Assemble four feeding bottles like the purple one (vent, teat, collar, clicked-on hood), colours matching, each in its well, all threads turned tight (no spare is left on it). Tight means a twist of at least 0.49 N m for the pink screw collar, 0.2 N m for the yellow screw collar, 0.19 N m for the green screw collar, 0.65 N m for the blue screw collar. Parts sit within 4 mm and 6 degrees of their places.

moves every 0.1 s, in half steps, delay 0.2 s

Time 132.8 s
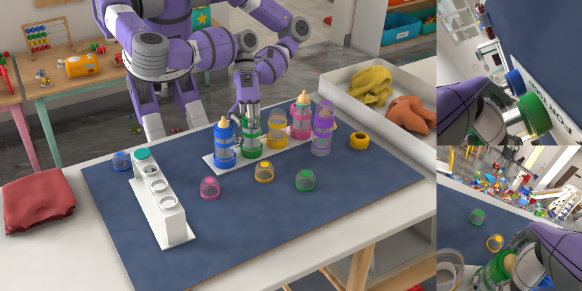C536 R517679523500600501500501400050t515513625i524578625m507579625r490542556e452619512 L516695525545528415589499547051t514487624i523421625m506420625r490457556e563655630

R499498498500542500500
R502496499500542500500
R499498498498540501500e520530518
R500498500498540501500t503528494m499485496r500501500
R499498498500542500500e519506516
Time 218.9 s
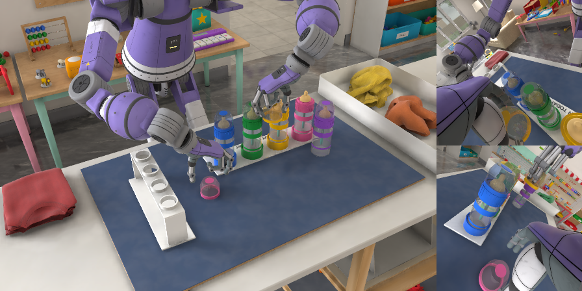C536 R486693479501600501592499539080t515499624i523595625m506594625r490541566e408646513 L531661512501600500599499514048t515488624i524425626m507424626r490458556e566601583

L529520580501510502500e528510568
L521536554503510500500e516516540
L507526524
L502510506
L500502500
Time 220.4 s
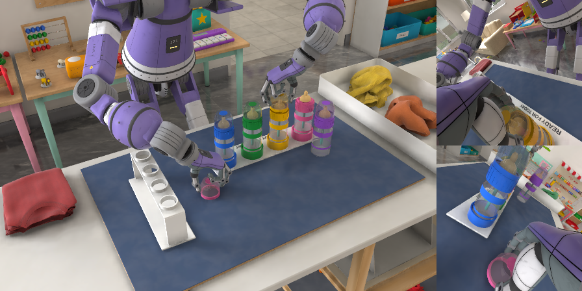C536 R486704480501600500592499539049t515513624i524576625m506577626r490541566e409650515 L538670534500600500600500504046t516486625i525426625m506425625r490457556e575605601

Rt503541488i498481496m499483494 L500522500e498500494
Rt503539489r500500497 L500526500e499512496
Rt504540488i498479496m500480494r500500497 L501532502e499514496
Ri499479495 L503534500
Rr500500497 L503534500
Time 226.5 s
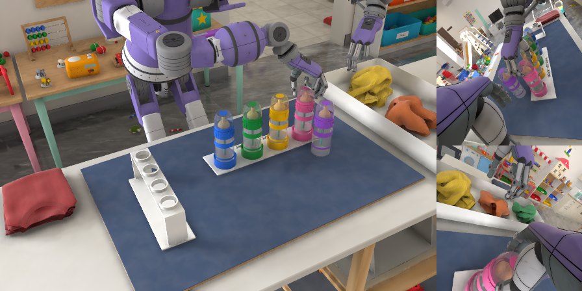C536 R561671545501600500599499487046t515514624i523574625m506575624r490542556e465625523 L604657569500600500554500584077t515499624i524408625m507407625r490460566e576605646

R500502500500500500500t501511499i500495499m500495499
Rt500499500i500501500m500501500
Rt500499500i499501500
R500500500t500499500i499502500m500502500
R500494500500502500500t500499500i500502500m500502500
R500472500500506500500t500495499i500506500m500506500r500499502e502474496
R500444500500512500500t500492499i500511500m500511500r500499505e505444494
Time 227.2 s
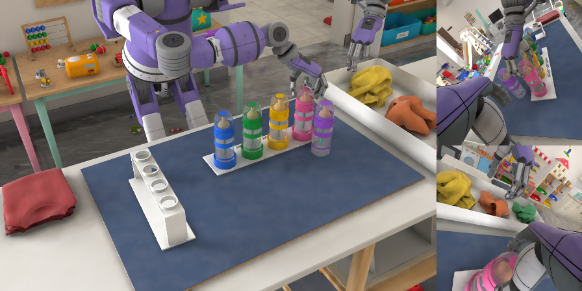C536 R561671545501600500599499487051t515511624i523576625m506578625r490542556e465625523 L604657569500600500554500584077t515499624i524408625m507407625r490460566e576605646

R495414496500516500500t500490500i500514501m500514501r500499505e504428492
R485402486500520500500t500494501m500509501r500499506e496414488
R459434456501520502500i500505500m500504500r500499505e463438468
R432472428501520502500e434484451
R419502416500522500500r500500502
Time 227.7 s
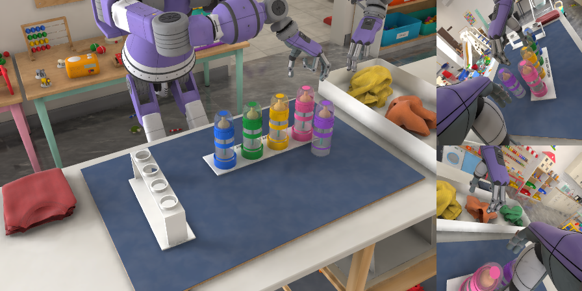C536 R559652543501600499596499473076t515501624i524592626m507592626r490541563e465610521 L604657569500600500554500584077t515499624i524408625m507407625r490460566e576605646

R417512414500522500500t500501500
R420514414501520502500
R420514414501520502500e415506467
R420514417501520502500e417502473
R419514416500520500500e416504478
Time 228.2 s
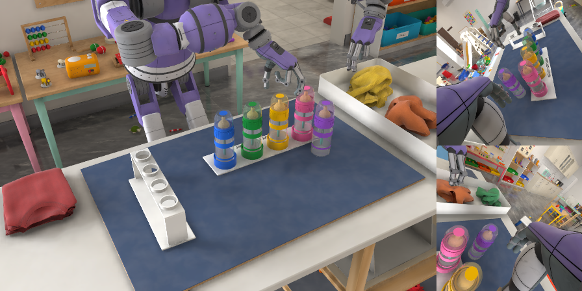C536 R536653520501600500589499455076t515501625i524592625m507592625r490540566e444610508 L604657569500600500554500584077t515499624i524408625m507407625r490460566e576605646

R419514416500520500500
R421512416500522503500
R433512430500522503500
R452508449500518500500
R473504472500510500500
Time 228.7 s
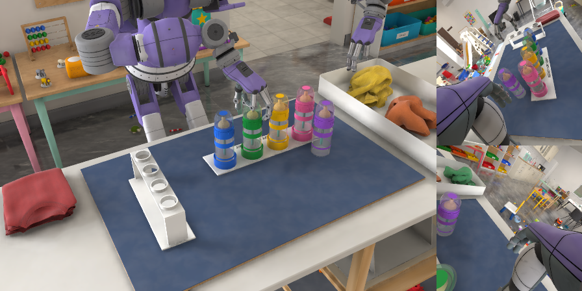C536 R514656497500600500578500438076t515501625i524592625m507592625r490540566e421612503 L603657569500600500554500584077t515499624i524408625m507407625r490460566e576605646

hold
hold
hold
hold
hold
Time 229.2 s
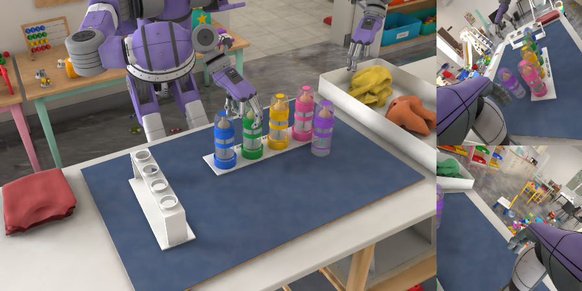C536 R509657492501600500574500433076t515501625i524592625m507592625r490540566e415613503 L604657569500600500554500584077t515499624i524408625m507407625r490460566e576605646

hold
hold
hold
hold
hold
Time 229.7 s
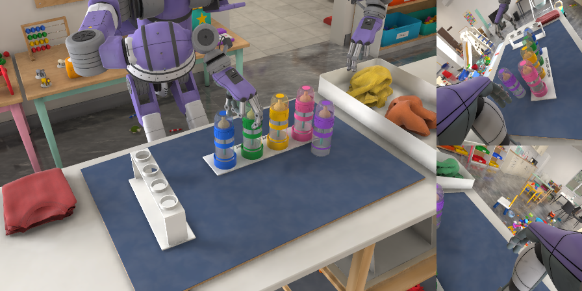C536 R509657492500600500574500433076t515501625i524592625m507592625r490540566e415613503 L604657569500600500554500584077t515499624i524408625m507407625r490460566e576605646

hold
hold
hold
hold
hold
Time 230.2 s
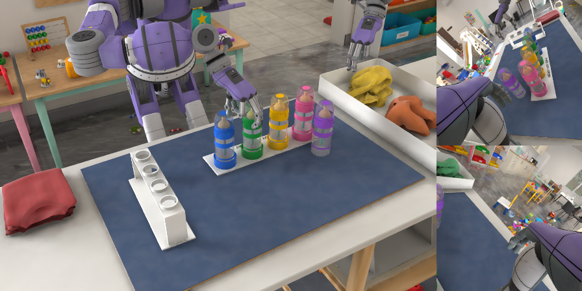C536 R509657492500600500574500433076t515501625i524592625m507592625r490540566e415613503 L604657569500600500554500584077t515499624i524408625m507407625r490460566e576605646

done
